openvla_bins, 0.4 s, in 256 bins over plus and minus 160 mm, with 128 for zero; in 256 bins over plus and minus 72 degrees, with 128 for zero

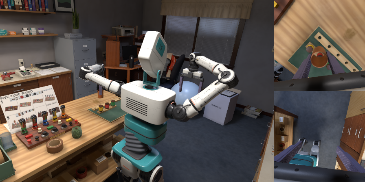R 374 14 1302, -5 93 37, 76 28 -58, 128. L -350 15 1756, -5 92 38, -20 -38 90, 53. Base. Camera 884, 5 -93 -37

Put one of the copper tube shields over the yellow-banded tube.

128 128 128 128 128 128 255 66 136 82 128 127 128 94 128 128 128
